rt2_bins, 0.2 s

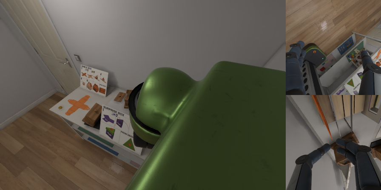R 298 -806 1030, 40 5 -91, 20 97 14, 13, tips 0 -15 145, 12 15 146, -12 14 146. L 370 591 1026, 38 -33 -86, 70 -51 50, 126, tips 0 75 145, 12 -74 147, -12 -74 147. Base. Head -67 46. Camera 64 -74 1816, 28 -64 -72, -92 -40 0

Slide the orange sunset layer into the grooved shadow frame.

0 114 124 112 130 132 155 229 128 128 128 128 128 128 128 128 128 128 128 128 128 128 128 0 128 128 128 128 128 128 128 128 128 128 128 128 128 128
